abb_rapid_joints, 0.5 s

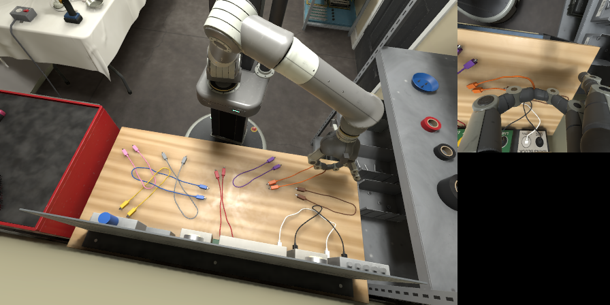R joints -12 35 67 104 -66 72 -26, 343 474 932, 16 7 -98, -20 98 4, 0, tips 0 -10 158, 30 94 177, 0 7 160, -30 107 171. Torso joints 645. Base. Camera 760 216 1666, -45 -11 -89, -30 95 3
MoveAbsJ [-11.8,34.6,66.7,104.2,-65.5,72.4,-26.4], vmax, fine, tool0;
g_MoveTo 0.0;
Set_thumb [0.0,-9.7,157.6];
Set_index [30.3,94.2,176.5];
Set_middle [0.0,6.7,160.3];
Set_ring [-30.3,106.8,171.1];
Set_torso [645.1];
Set_base [0.0,0.0,0.0];

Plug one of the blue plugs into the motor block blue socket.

MoveAbsJ [-24.3,43.2,59.1,97.7,-72.1,71.3,-18.8], vmax, fine, tool0;
Set_thumb [0.0,11.6,141.8];
Set_index [30.3,94.8,176.5];
Set_middle [0.0,-27.4,132.4];
Set_ring [-30.3,107.3,170.6];
Set_torso [643.7];
Set_base [-0.1,0.0,0.0];
